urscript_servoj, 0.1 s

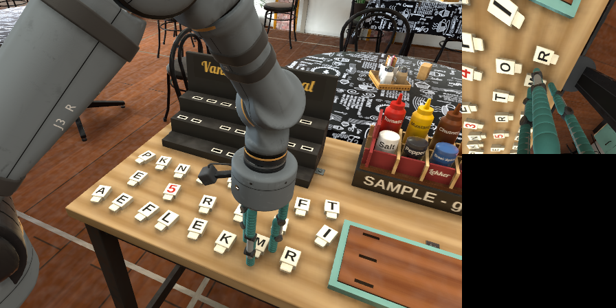R joints -15 43 39 108 -10 39 -8, 530 -128 19, -1 0 -100, -50 -87 0, 44. Torso joints 713. Base. Camera 153 -252 511, 74 35 -58, 43 -90 1
servoj([-0.2633, 0.7503, 0.6818, 1.8890, -0.1767, 0.6746, -0.1348])
rq_move(166)
set_torso([0.713])
set_base([0.000, 0.000, 0.0000])

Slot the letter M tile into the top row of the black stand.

servoj([-0.2257, 0.6686, 0.7295, 1.7730, -0.2766, 0.8457, -0.0992])
set_base([0.000, 0.000, 0.0001])
